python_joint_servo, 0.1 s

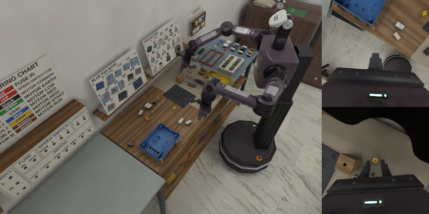R joints 89 34 -118 57 -47 5 120, 687 -308 62, 34 0 -94, 0 -100 0, 30. L joints 122 65 -120 101 -80 3 119, 512 375 237, 20 7 -98, -7 -99 -8, 0. Torso joints 754. Base. Camera 562 1321 1440, 14 -64 -76, -99 -14 -6
right.servo_j([1.552, 0.588, -2.053, 0.996, -0.823, 0.079, 2.090])
right.gripper.move(0.030)
left.servo_j([2.135, 1.130, -2.088, 1.764, -1.395, 0.059, 2.085])
left.gripper.move(0.000)
torso.move(0.754)
base.move(0.000, 0.000, 0.000)

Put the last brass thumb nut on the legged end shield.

right.servo_j([1.512, 0.566, -2.054, 0.955, -0.793, 0.080, 2.084])
left.servo_j([2.107, 1.134, -2.087, 1.765, -1.374, 0.043, 2.085])
torso.move(0.765)
